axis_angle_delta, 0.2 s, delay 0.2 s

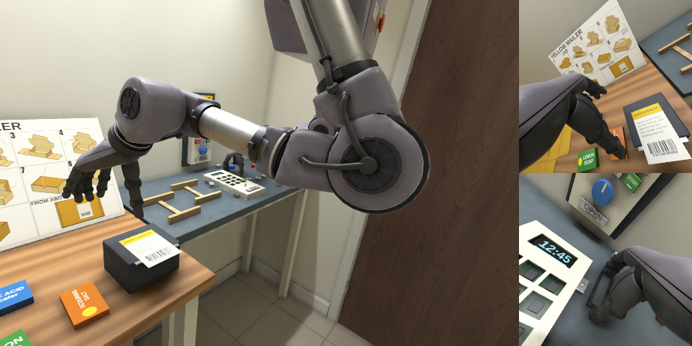R 429 -442 16, 0 -1 -100, 98 -21 0, 72, tips 15 2 125, 24 89 126, 5 89 125, -11 40 63, -27 37 57. L 260 300 188, 0 0 -100, -100 0 0, 96, tips 15 12 123, 26 -105 124, 5 -106 125, -16 -106 122, -40 -102 103. Base. Camera -161 618 443, 38 -87 -32, -89 -43 13

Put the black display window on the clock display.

right position: -1.0 -1.0 2.0; rotation: 0.00 0.00 -1.00 8.3; gripper: 5.7; thumb: 0.0 0.5 0.0; index: 0.0 -0.4 0.0; middle: 0.0 -0.4 0.0; ring: 0.0 0.0 -0.3; little: 0.0 0.0 -0.2
base: 0.0 0.0 0.0
